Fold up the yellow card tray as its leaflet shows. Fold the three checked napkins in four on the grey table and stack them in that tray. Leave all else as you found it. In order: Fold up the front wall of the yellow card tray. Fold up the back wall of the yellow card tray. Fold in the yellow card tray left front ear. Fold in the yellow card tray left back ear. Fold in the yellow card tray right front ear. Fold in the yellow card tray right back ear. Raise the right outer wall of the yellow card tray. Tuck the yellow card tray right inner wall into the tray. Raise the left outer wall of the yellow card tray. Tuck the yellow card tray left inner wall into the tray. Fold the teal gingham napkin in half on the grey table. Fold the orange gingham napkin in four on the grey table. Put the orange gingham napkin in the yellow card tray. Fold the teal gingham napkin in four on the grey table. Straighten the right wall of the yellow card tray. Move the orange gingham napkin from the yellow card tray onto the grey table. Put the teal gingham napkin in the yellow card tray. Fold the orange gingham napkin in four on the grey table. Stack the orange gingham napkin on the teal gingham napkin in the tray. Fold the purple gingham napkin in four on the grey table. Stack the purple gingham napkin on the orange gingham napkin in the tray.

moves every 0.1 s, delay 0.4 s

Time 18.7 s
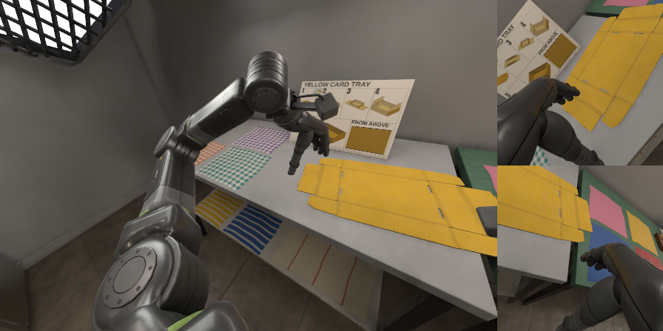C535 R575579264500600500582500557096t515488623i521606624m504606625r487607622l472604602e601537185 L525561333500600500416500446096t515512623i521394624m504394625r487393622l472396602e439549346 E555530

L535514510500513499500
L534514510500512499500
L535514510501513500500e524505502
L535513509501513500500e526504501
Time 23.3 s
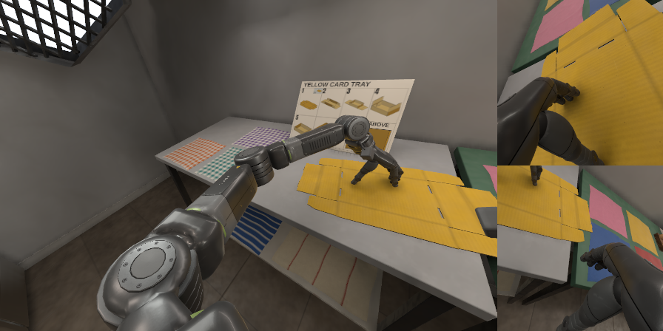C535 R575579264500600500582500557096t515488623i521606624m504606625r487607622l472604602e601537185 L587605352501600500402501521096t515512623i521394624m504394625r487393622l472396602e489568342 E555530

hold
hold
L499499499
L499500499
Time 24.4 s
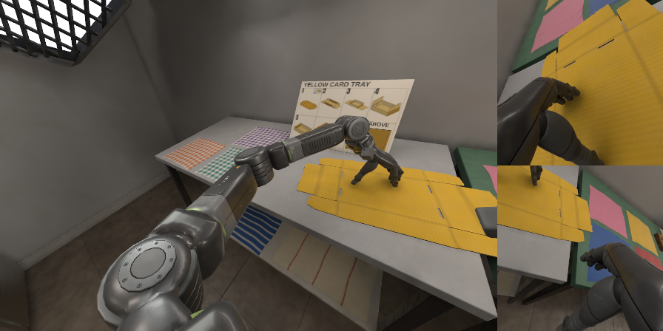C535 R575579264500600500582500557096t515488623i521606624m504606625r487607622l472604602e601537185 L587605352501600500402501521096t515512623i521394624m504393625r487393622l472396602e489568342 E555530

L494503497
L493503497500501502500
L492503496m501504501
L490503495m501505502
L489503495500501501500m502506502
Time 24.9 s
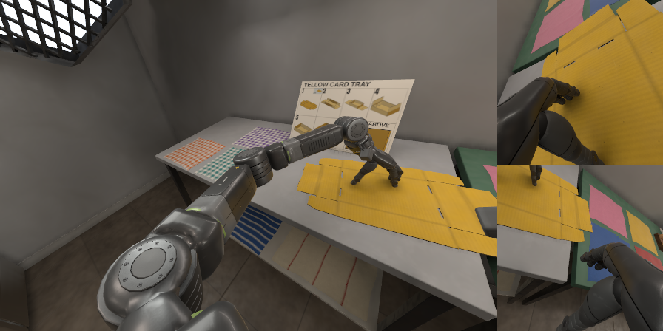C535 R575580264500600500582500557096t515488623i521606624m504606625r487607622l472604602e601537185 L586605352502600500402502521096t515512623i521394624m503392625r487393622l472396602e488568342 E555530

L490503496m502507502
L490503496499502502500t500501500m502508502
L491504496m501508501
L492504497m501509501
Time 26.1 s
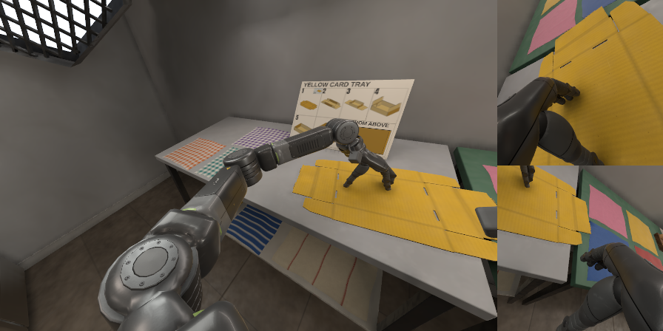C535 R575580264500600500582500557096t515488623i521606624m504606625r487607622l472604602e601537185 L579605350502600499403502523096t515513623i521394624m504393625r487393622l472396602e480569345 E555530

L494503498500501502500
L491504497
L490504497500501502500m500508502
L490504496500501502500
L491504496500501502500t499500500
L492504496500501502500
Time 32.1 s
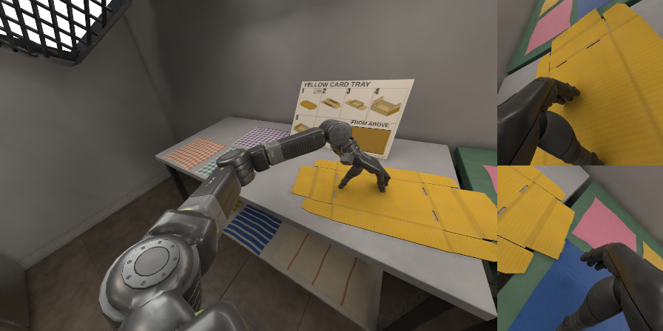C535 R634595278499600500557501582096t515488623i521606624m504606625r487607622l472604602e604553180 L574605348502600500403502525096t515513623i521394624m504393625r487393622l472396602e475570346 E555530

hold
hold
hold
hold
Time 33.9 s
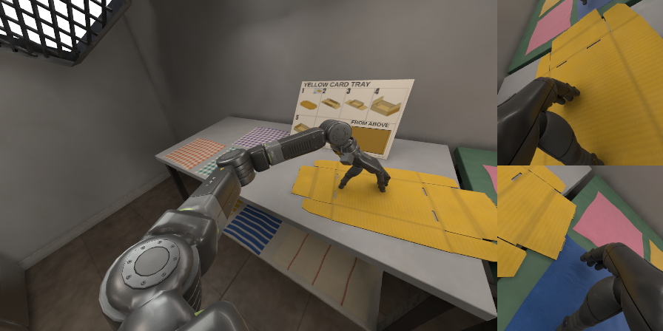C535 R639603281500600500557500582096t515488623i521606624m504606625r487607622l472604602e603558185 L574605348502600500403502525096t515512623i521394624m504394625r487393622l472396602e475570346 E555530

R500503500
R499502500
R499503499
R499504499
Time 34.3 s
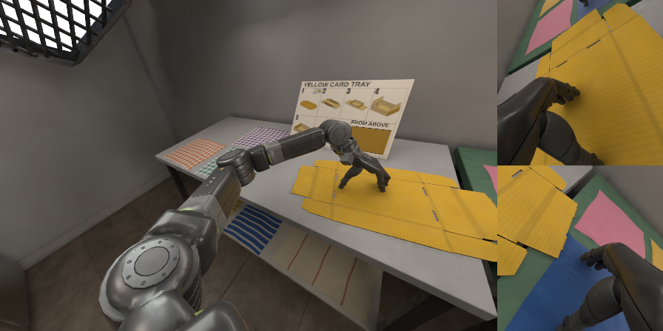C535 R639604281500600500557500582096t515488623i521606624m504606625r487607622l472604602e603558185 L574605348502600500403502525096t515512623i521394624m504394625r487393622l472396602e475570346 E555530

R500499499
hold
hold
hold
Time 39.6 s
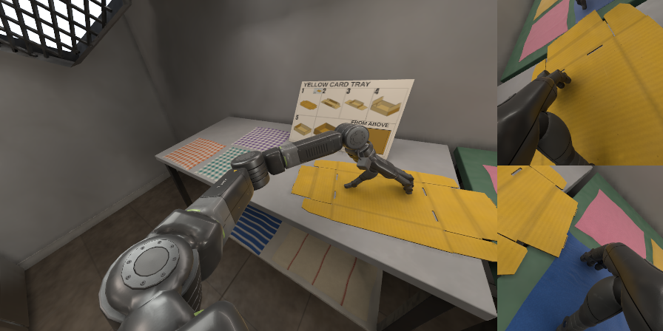C535 R639606281500600501557499582096t515488623i521606624m504606625r487607622l472604602e603559184 L584609345502600500404502528096t515536606i521371607m504370608r487369605l470376585e485571343 E555530

L499504499
L499499500m500500501
hold
Lt500499501
hold
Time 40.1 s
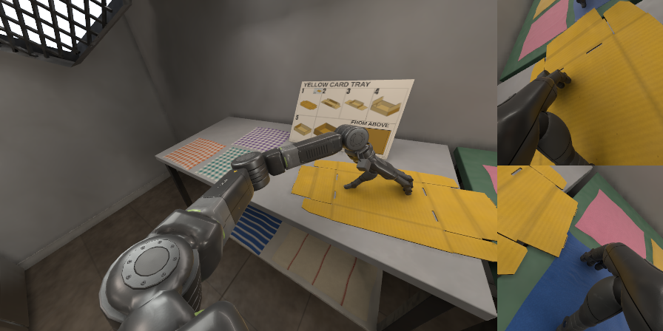C535 R639606281500600501557499582096t515488623i521606624m504607625r487607622l472604602e603559184 L585610345502600500404502528096t515537606i521371607m504369607r487369605l470376585e486572343 E555530

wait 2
Rm500501501
L500500499499500500500m501501501
L500501499
hold
L499502499
hold
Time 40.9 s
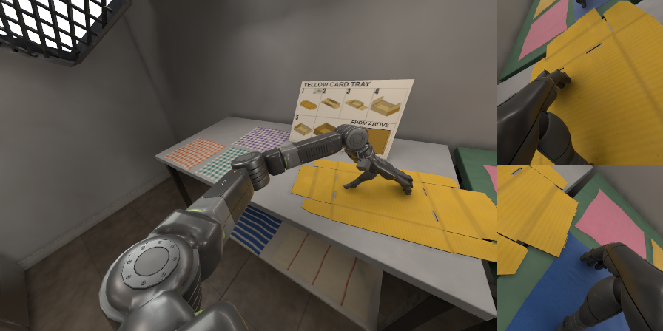C535 R639606281500600501557499582096t515488623i521606624m504606625r487607622l472604602e603559184 L584610345502600500404501528096t515536606i521371607m504369608r487369605l470376585e486572343 E555530

Rm500502500 Lm501501500
L498502498500501500500
L496502498
L494502498m500502501
L492502498500501500500
L491502497
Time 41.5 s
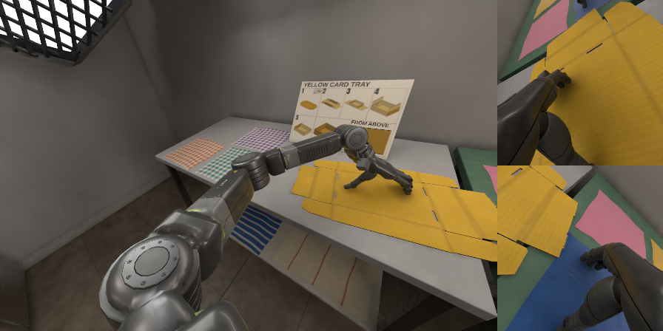C535 R639606281500600501557499582096t515488623i521606624m504606626r487607622l472604602e603559185 L584610346502600499404502528096t515536606i521371607m504369608r487369605l470376585e486572343 E555530

L491502496
L490502496499501500500t501499501
Rm500502499 L490503497
L490503497500501500500t502499501
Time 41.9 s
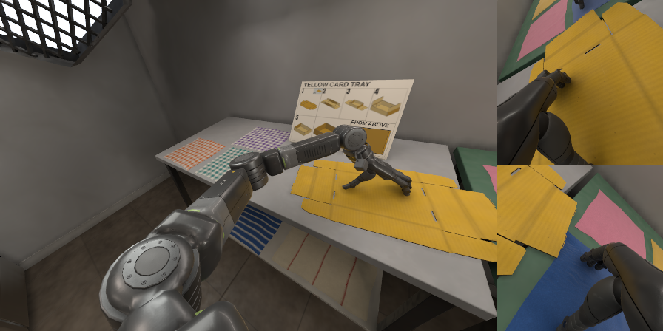C535 R639606281500600501557499582096t515488623i521606624m504606626r487607622l472604602e603559185 L583610345501600500404502529096t514536606i521371607m504369608r487369605l470376585e484572343 E555530

L491503497500501500500
L491503497
L491503497500501500500
L492503497t503499501
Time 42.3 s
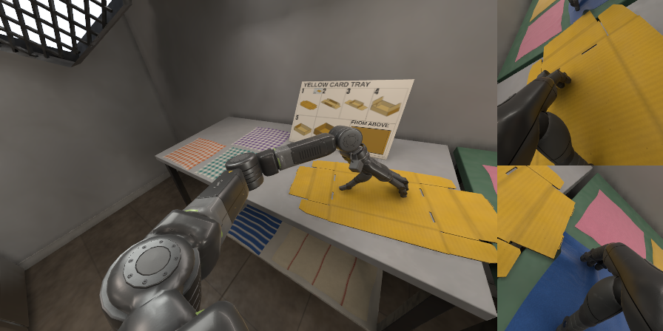C535 R639606281500600501557499582096t515488623i521606624m504606625r487607622l472604602e603559185 L580610344501600499405502530096t514536606i521371607m504369608r487369605l470376585e481573344 E555530

Rm500501501 L494503498m501503502
hold
hold
hold
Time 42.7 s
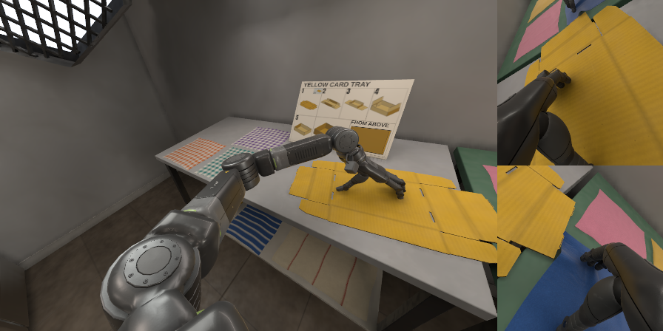C535 R639606281500600501557499582096t515488623i521606624m504607625r487607622l472604602e603559185 L577610343501600499405502532096t514536606i521371607m504369607r487369605l470376585e478573345 E555530

hold
Lt500499500i503505505m500499502r498505506l500499500
Lt500499500m500504506
Lt500500501i502505505r498505506
Li502505505m500505506r499503504
Li502505505m500505506r500501502
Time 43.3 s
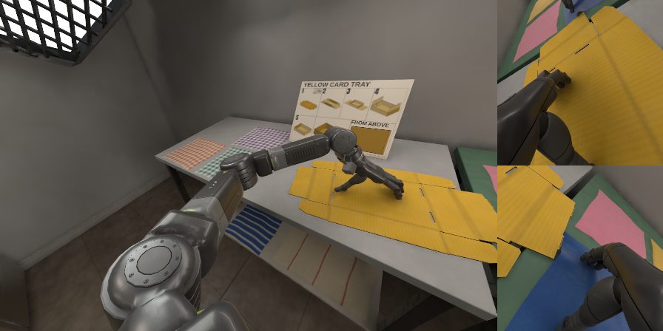C535 R639606281500600501557499582096t515488623i521606624m504606625r487607622l472604602e603559185 L576610343502600500405502532096t515536606i521371607m504369608r487369605l470376585e477573345 E555530

L498505499i503506505m500505506r500499501l500500501
Rm501501500
hold
hold
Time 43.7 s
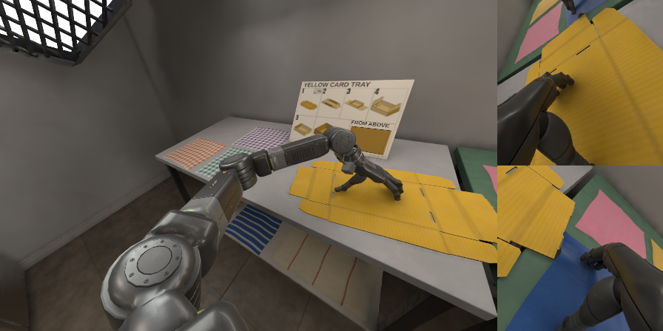C535 R639606281500600501557499582096t515488623i521606624m504607625r487607622l472604602e603559185 L576609343503600499405503532096t515537606i524375613m504369612r485375612l470376584e477573345 E555530

L501502499501501505500
L503499499501501506500
L503499499i498492494m499491495r499495498
L501501499501500504500i495487491m499487492
Li493487490m498486491
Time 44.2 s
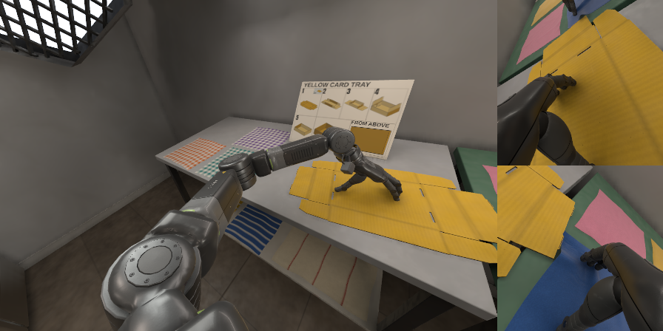C535 R639606281500600501557499582096t515488623i521606624m504607625r487607622l472604602e603559185 L576609343504600499405504531096t515537607i526377615m504370615r485373612l470376585e476573345 E555530

Li497493494m499488491
Li502502501m501500500
Rm500502500 L499499499500500500500i505498498m501505506r500496496
Li505495495m501504506r499491492
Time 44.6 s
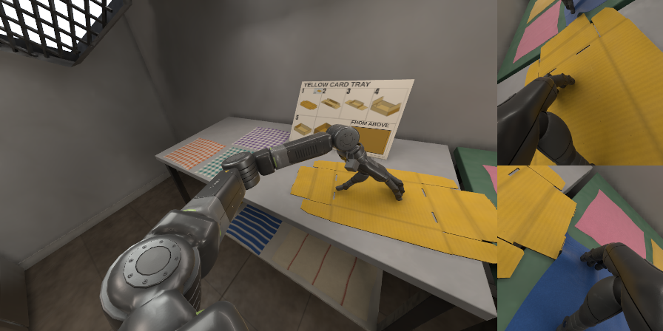C535 R639606281500600501557499582096t515488623i521606624m504606625r487607622l472604602e603559185 L576608343500600499405500532096t515536607i524370611m504363611r484369611l470376585e479572345 E555530

Li503495495m500504505
Li501495495m500500502
Li501495495m500500502
Lm501502503
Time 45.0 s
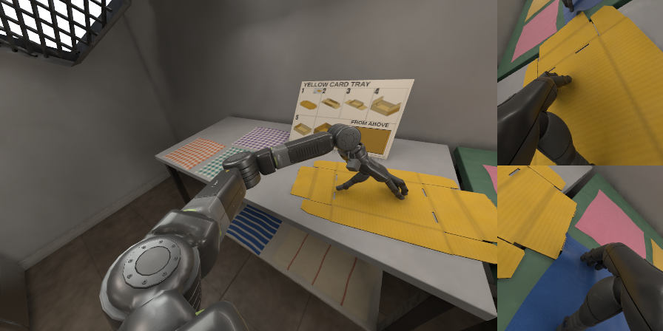C535 R639606281500600501557499582096t515488623i521606624m504606625r487607622l472604602e603559184 L576608343499600500405499532096t515536607i523368609m504357608r484368609l470376585e479572345 E555530

Li501495495m501501502
Li500495495m501499500
Lm501496498
Li500499499m501493495
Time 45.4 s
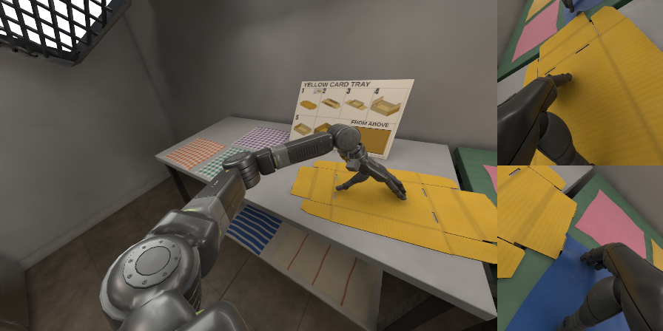C535 R639606281500600501557499582096t515488623i521606624m504606625r487607622l472604602e603559184 L576608343499600500405499532096t515536607i525365607m504359611r483359602l470376585e479572345 E555530

Lm500493493
Lm499498497
Lm499499499
Lm499503503
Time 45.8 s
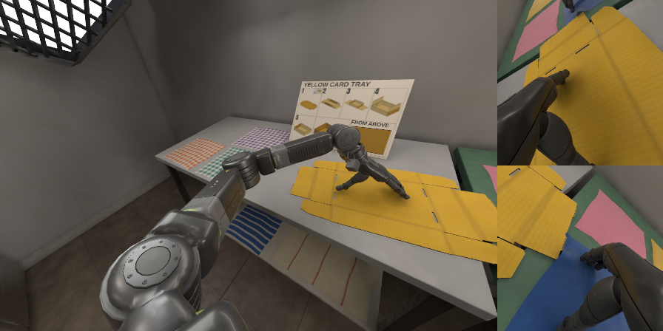C535 R639606281500600501557499582096t515488623i521606624m504606625r487607622l472604602e603559184 L576608343499600500405499532096t515536607i526359600m505356612r483359602l470376585e479572345 E555530

Lm500504503
L500500499m500502501
L500501499m500501500
L500502500
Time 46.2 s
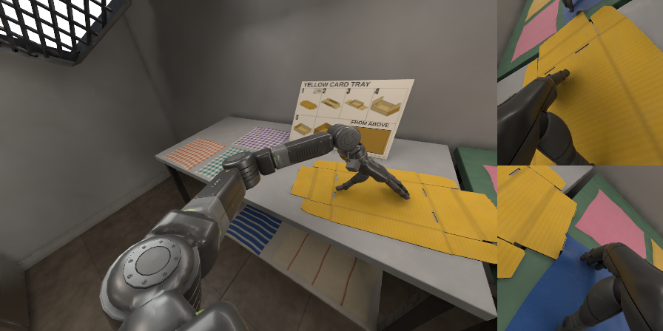C535 R639606281500600501557499582096t515488623i521606624m504606625r487607622l472604602e603559184 L576608343499600500405499532096t515536607i526359600m504351607r483359602l470376585e479572345 E555530

L500502500
L499503499m500502502
L499503499m500503503
L499503500501500500500m500504504
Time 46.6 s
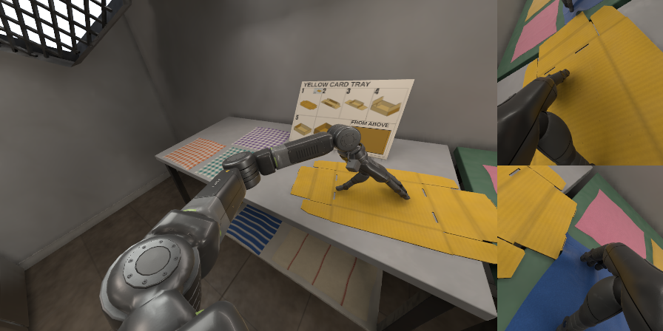C535 R639606281500600501557499582096t515488623i521606624m504606625r487607622l472604602e603559184 L576609342499600500405499532096t515536607i526359600m504354609r483359602l470376585e479572345 E555530

L500504500m500506505
L500499499500500501500m499507506
L499499499m499507506
Lm499507506
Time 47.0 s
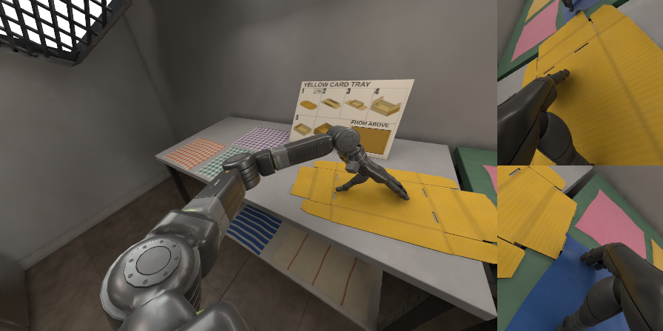C535 R639606281500600501557499582096t515488623i521606624m504606625r487607622l472604602e603559184 L576610343500600500405500532096t515536607i526359600m504353608r483359602l470376585e479573345 E555530

hold
Lm499504504
Lm500503503
L499502500m500502502
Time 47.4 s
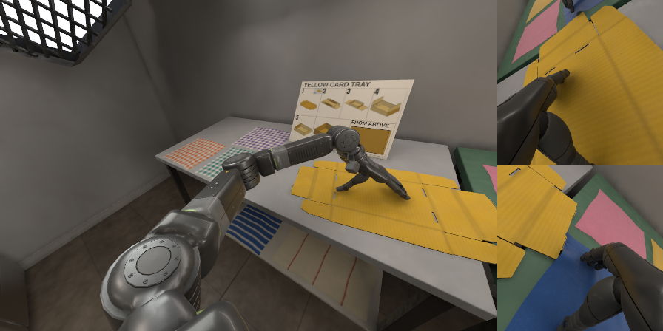C535 R639606281500600501557499582096t515488623i521606624m504606625r487607622l472604602e603559185 L577609343500600500405500532096t515536607i526359600m504355610r483359602l470376585e479573345 E555530

L499504500501500502500m501501500
L499505500501499503500m501499498
L499506499m500498497
L499506499501500502500m499500499
L499506499m498503502
L499506499m498506506
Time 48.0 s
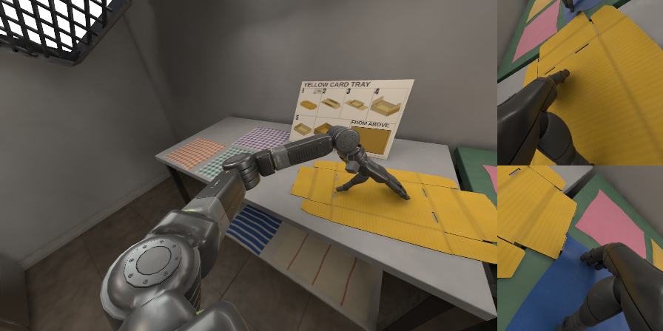C535 R639606281500600501557499582096t515488623i521606624m504606625r487607622l472604602e603559185 L577609343500600500405500532096t515536607i526359600m505354609r483359602l470376585e479573345 E555530

L499507499m498507508
Lm498505506
L497508498
R500503500 L496509496
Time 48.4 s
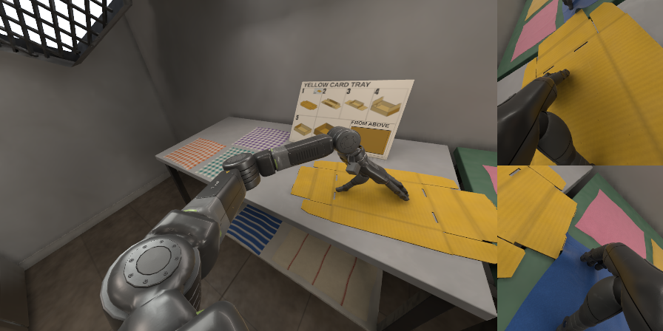C535 R639606281500600501557499582096t515488623i521606624m504607625r487607622l472604602e603559185 L577610343499600501405499532096t515537607i526359600m505352606r483359602l470376585e479573345 E555530

L495509494
R499502500m500501500 L494509492
L493509491m504503503
L492508490m509506505
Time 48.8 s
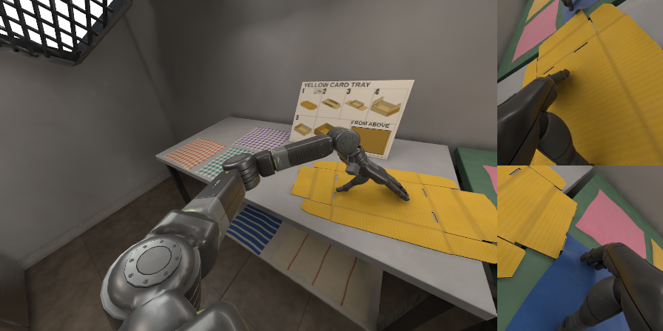C535 R639606281500600501557499582096t515488623i521606624m504607625r487607622l472604602e603559185 L577610343500600501405500532096t514537606i526359600m503352607r483359602l470376585e479573345 E555530

L492508490m512507506
Rm501501501 L492508490m512510508
L492508489m511513510
L491508490m506514511
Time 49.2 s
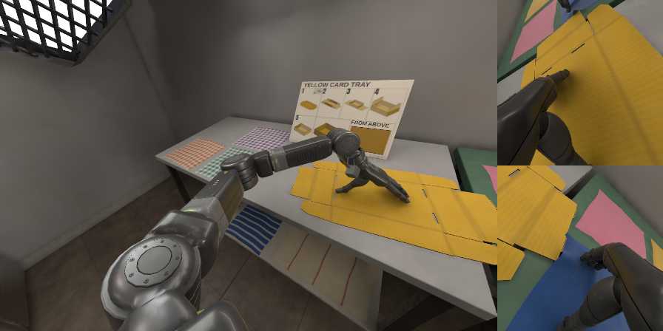C535 R639606281501600501557499582096t515488623i521606624m504606625r487607622l472604602e603559185 L576610341500600502405500532096t512537606i526359600m499351606r483359602l470376585e477573345 E555530

L491509490
R500502499 L490509492
L489508492
Rm501501500 L488509493
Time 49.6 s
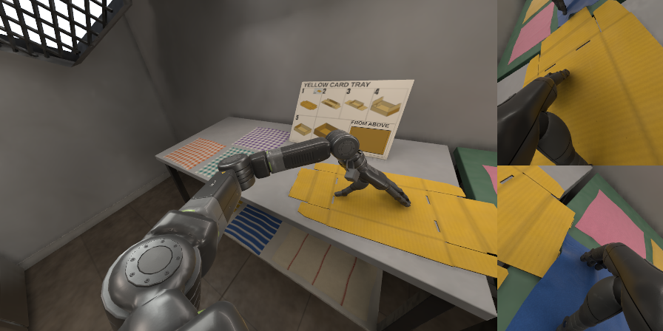C535 R639606281501600501557499582096t515488623i521606624m504606626r487607622l472604602e603559185 L573610337500600501405500531096t513537606i526359600m511351606r483359602l470376585e475574346 E555530

L488509495
L488509496
Rm500501500 L487508497
L487508498
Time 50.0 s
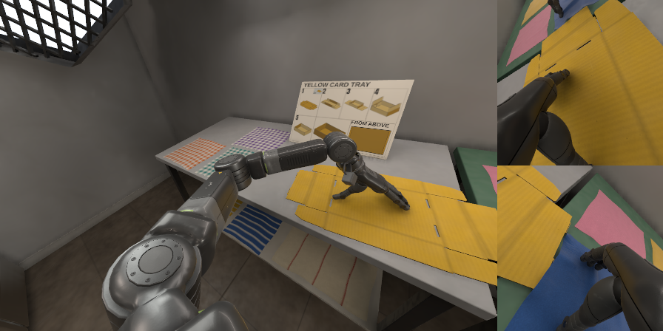C535 R639606281501600501557499582096t515488623i521606624m504606626r487607622l472604602e603559185 L570610334500600501405500531096t513537606i526359600m511352606r483359602l470376585e472574346 E555530

L487508499
L488508499
L490509499
Rm499501500 L492509499
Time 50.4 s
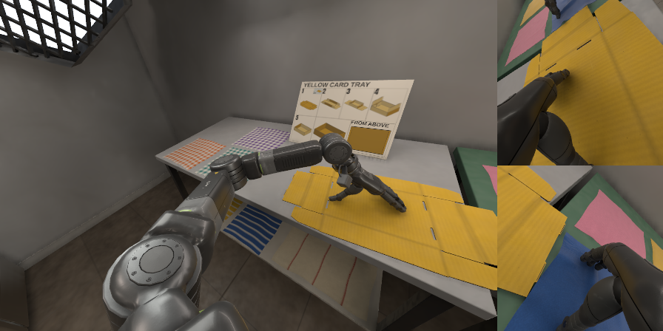C535 R639606281500600501557499582096t515488623i521606624m505607625r487607622l472604602e603559185 L567610333500600501405500531096t513537606i526359600m512352606r483359602l470376585e469574347 E555530

hold
hold
hold
L495508500
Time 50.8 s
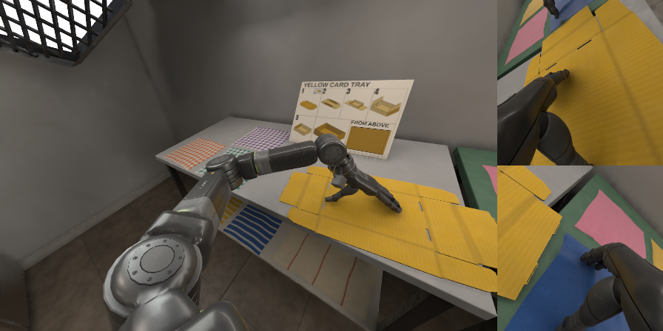C535 R639606281500600501557499582096t515488623i521606624m504607625r487607622l472604602e603559185 L564610333500600501405500532096t514537606i526359600m512352607r483359602l470376585e466574347 E555530

L492508499499500503500
L489507499499501504500
L486506499m488505505
L485506499500502503500m488507507
L484506499m488511509
L483505499500502502500m489514511
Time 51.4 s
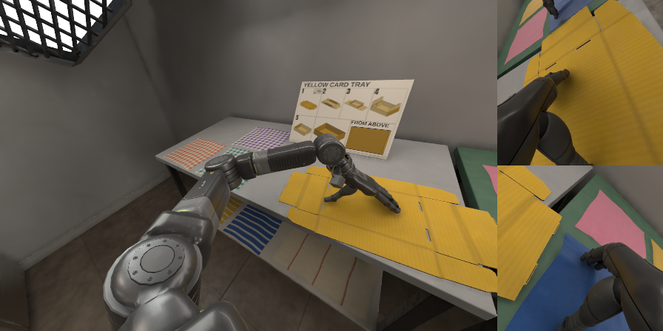C535 R639606281500600501557499582096t515488623i521606624m504606625r487607622l472604602e603559185 L563610333500600501405500532096t514537606i526359600m512352607r483359602l470376585e465574347 E555530

L482505499m494514511
L482505499500501503500m500514511
L483505498500501503500
L482505498500502503500
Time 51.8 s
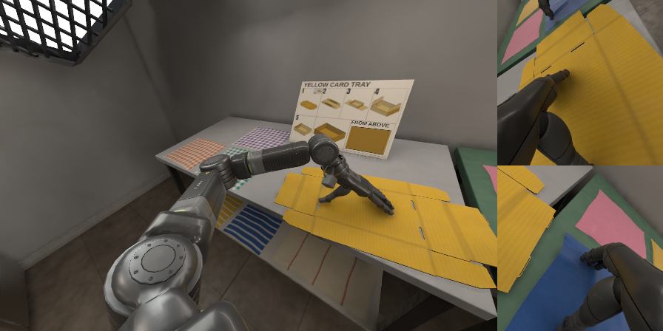C535 R639606281500600501557499582096t515488623i521606624m504607625r487607622l472604602e603559185 L559610332499600500406499534096t514537607i526359600m501351606r483359602l470376585e461574347 E555530

Rm500501500 L482506498m512503504
L482505499500502503500m512505505
L483505498m512508507
Rm501501500 L483505497500502503500m512512509
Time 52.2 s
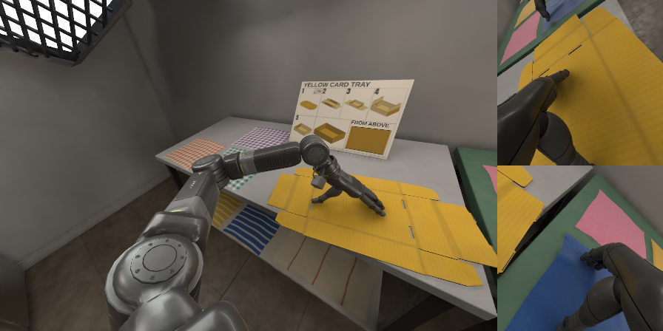C535 R639606281500600501557499582096t515488623i521606624m504606625r487607622l472604602e603559185 L552610332499600500407499535096t515537607i526359600m496353607r483359602l470376585e455573347 E555530

L483505497500502503500m508514511
L483505498500503503500m503514511
L483505498
L482505498500502503500
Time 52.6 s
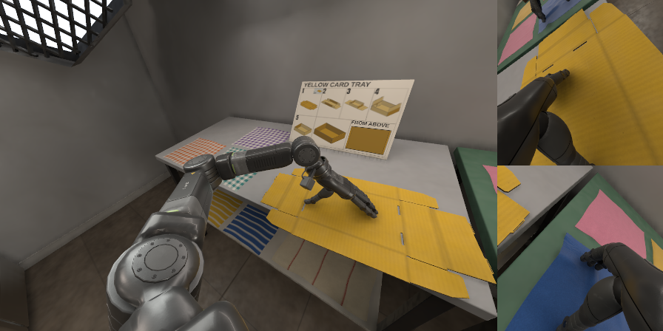C535 R639606281500600501557499582096t515488623i521606624m504606625r487607622l472604602e603559185 L546610332499600500407499537096t515537607i526359600m507351606r483359602l470376585e450572347 E555530

L482505498500502503500
L482504498
L482504498501502503500
L483505498501502503500
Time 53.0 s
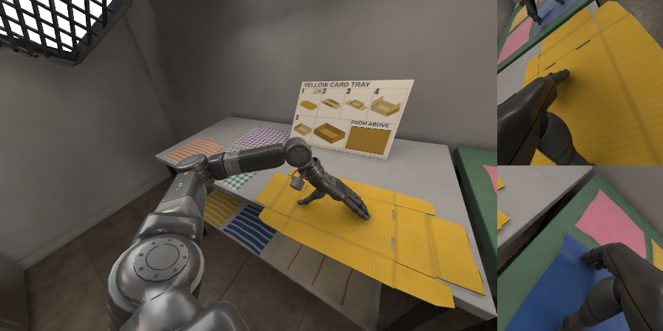C535 R639606281500600501557499582096t515488623i521606624m504606625r487607622l472604602e603559185 L541610331499600500408499540096t515537607i526359601m511352607r483359602l470376585e444571347 E555530

L484505498500502503500m489503503
L485504498500502503500m488505504
L487504498m488508506
R499502500 L491504500501501502500m490512509
